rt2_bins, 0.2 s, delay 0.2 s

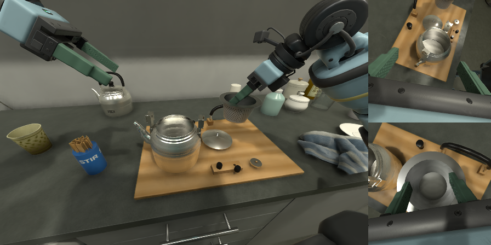R 482 -285 197, 48 28 -83, 51 -86 1, 70. L 492 61 291, 4 -71 -70, -100 -7 0, 110. Base. Head -15 34. Camera 179 -23 347, 80 -21 -56, -26 -97 0

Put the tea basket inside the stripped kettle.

0 127 163 153 128 128 128 88 128 128 128 128 128 128 0 128 128 128 128 128
